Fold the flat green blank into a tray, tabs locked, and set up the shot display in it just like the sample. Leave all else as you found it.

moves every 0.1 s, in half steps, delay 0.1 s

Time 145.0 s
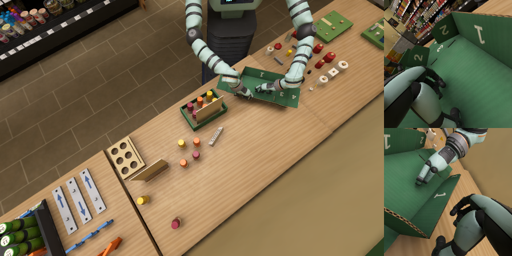C571 R562728370500600501594500465029t512511591i513568591m505537563e495676433 L596740385499600500598501480028t513489590i513432591m505464562e644688445

R513508547 Li499496502
R514492548
R507480527i500499500
R501466507 Lt502502501
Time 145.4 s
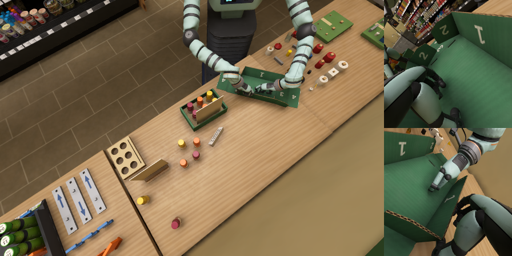C571 R565729378500600500594500466029t512511591i513568591m505537563e491678435 L596740385499600500598501480028t513489590i513432591m505464562e644688445

R500446500
R487446516501500499500
R460470545499498496500
R436490569497498492500
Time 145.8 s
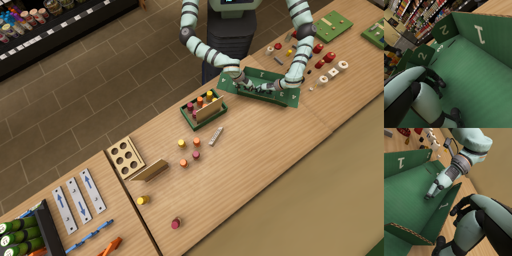C571 R563719381501600500594499466028t512511591i513567592m505537563e486674434 L596740385499600500598501480028t513489591i513432591m505464562e644687445

R425496583499498490500 Lt501502500
R423498585500496492500
R423502585500496492500e398502556
R431520575500496492500
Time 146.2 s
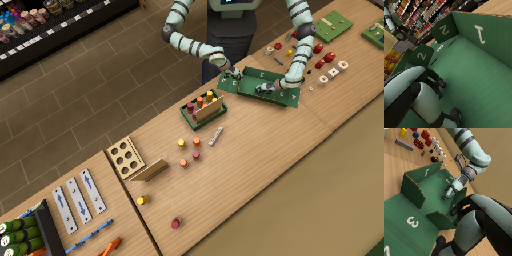C571 R547718399508600497594492468028t512511591i513567592m505537563e462676442 L596740385499600500598501480028t513489591i513432591m505464562e644688445

R442554558500498494500
R456572535
R473568518501498499500
R487548507
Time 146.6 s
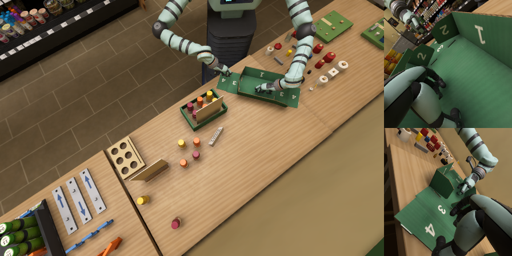C571 R536730410511599496594488469028t512511591i513567592m505537563e448681455 L596740385499600500598501481028t513489590i513432591m505464562e644688444

R496522501
hold
Lt502501500
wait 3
R503498500
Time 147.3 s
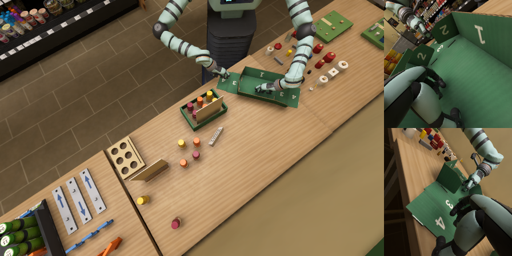C571 R535734411512599496595488470028t512511591i513567592m505537563e447684457 L596740385499600500598501480028t513489590i513432591m505464562e644687444

hold
hold
R503514497 L501518504
R506528497 L501520504
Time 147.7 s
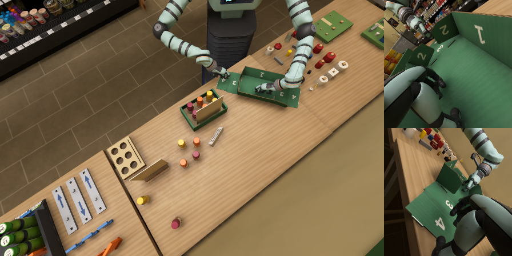C571 R535735410512599496595488470028t512511591i513567592m505537563e447684457 L596740385499600500598501480028t513489590i513432591m505464562e644687444

R507528499 L503522503
R507520499 L503526503
R513510496
R520506492 Lt502502501
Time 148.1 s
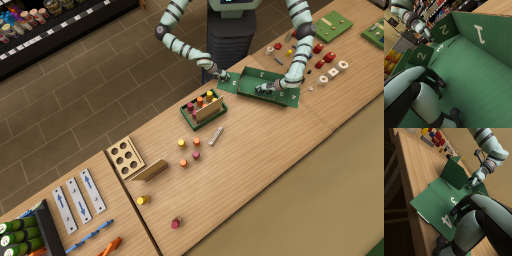C571 R536740410512599496595488470028t512511591i513567592m505537563e449687457 L596740385499600499598500481028t513489590i513432591m505464562e644688444

R521504490
R518504493
R517504494
R513504496
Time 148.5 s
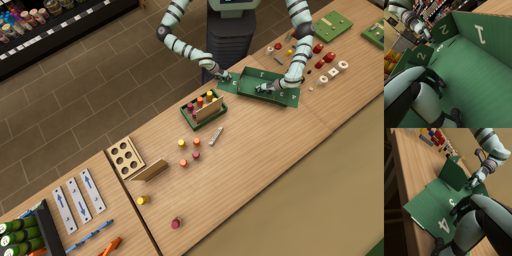C571 R539739409511599496595489470032t513508591i513567592m505537563e452688455 L596740385500600499598500481029t513490591i513433591m505464562e644687444

R513502496t499505499 L503526503
R513498496 Lt501500500
R511494497t498507498
R511488497
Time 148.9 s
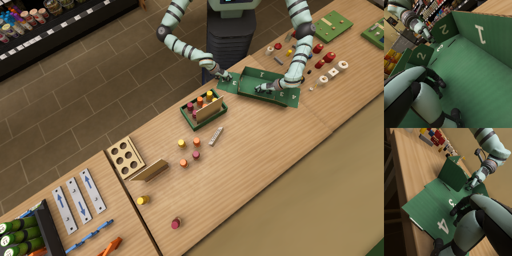C571 R539739409511599496595489470033t514507592i513567592m505537563e452688455 L596740385500600499598500481029t513490591i513433591m505464562e644688444

R514480497t498508497 Lt501500500
R516476496t498509496
R518474496
R523470494t498510495 Li499494502
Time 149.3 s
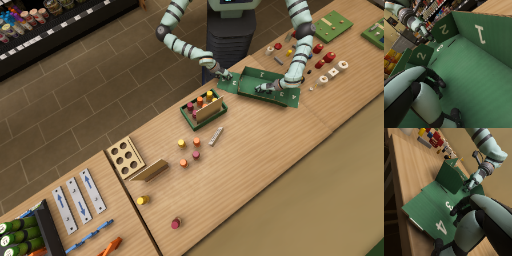C571 R539736409511599496595488469032t513507592i513567592m505537563e452686454 L596740385500600499598500481029t513490591i513433591m505464562e644688444

R528468492500502497500t498511495
R535466487500504494500t498511494 Lt501499500
R541462487499502493500 L503522503
R542458486497500492500 L503520503
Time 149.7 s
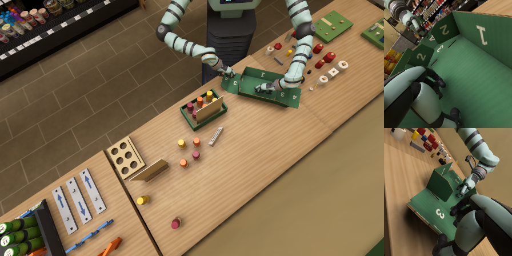C571 R544728407513599496594486468024t512516589i513567592m505537563e453683452 L596740385500600499598500481028t513488590i513431591m505464562e644688444

R545456486497500489500t500500498 L503516503i499496503
R548452486496500487500t500498499
R552456485494500486500t500497500 L503514503t501502501i499497503
R558462482494500486500t500496500 Li499498503
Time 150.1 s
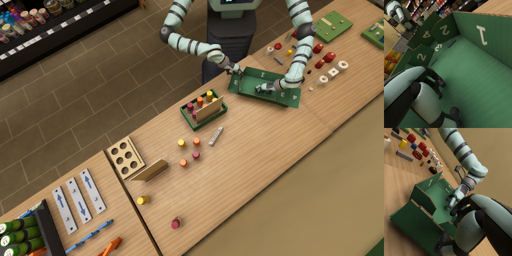C571 R554719404521598493592478468021t512518588i513567592m505537563e458682447 L596740385499600500598501481028t513488590i513431591m505464562e644688444

R564474482496500487500t500495501
R565484480496500487500t501495500 Lt500502501
R567494479494500486500t501496500
R567506479494500486500t501496500 Lt499502500i499498502
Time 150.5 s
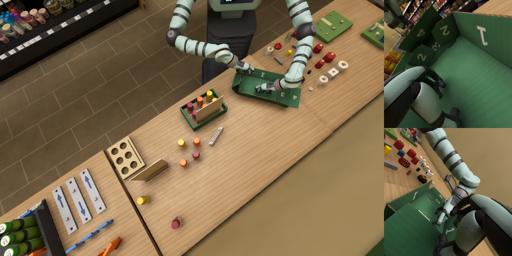C571 R568714400531595490590468470025t512514589i513567592m505537563e467684443 L596740385499600500598501481028t513489591i513431592m505464562e644688445

R561516482496500487500t501496500
R551522486497500492500
R531514492t501497500
R507498499t501497499
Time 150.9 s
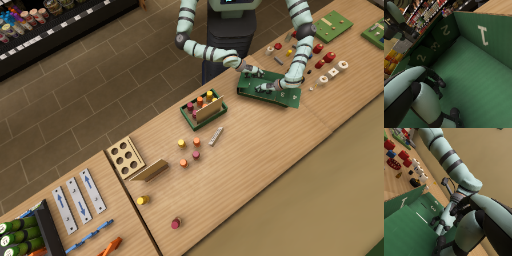C571 R580717396538592488587460471028t512511590i513567592m505537563e478689441 L596740385499600500598501481028t512489590i513432592m505464562e644688445

R469466508500502503500 Li499498502
R435440520501502504500
R415446525503500506500 Li499499502
R407464528503500506500t501499499 Lt500503501
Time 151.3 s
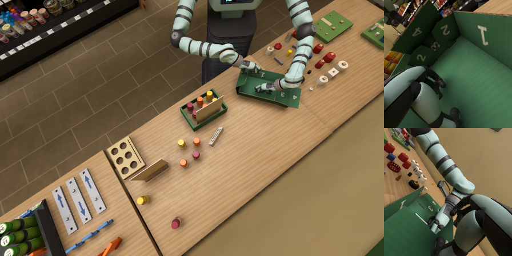C571 R571708399536593487588462470030t513510591i513567592m505537563e472685441 L596740385499600500598501481028t512488590i513432591m505464562e644688445

R401482531503502506500
R398498534504502507500t500501500
R397510535503500506500
R400518535503500506500t499501500 Lt500502500
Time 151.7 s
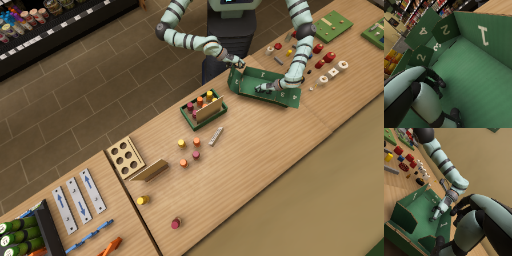C571 R549706406532594488589466468029t514510591i513567592m505537563e453679449 L596740385499600500598501481028t513489591i513432592m505464562e644688445

R418518528
R442516521503498503500
R470508510 L506516503
hold
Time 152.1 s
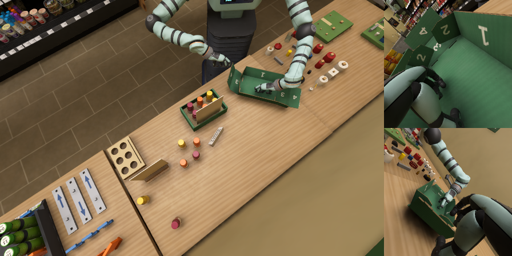C571 R533709412530595489589468468029t513511591i513567592m505537563e439676462 L596740385499600500598501481028t512489591i513432592m505464562e644688445

hold
Li499498501
hold
Rt501499502i500503504
Rt502493510i499509511
Rt500486513i499517512
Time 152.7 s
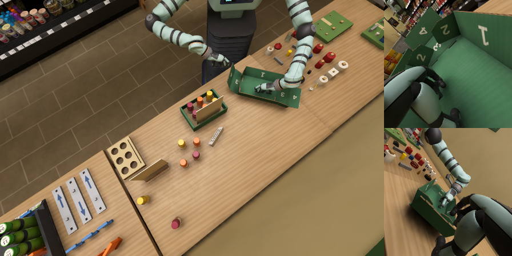C571 R533709411529595490589469468029t513511591i513568592m505537563e439676462 L596740385499600500598501481028t512489591i513432591m505464562e644688445

Rt499481510i500515508
Rt499486504i501511502
Rt499492500
Rt500497499
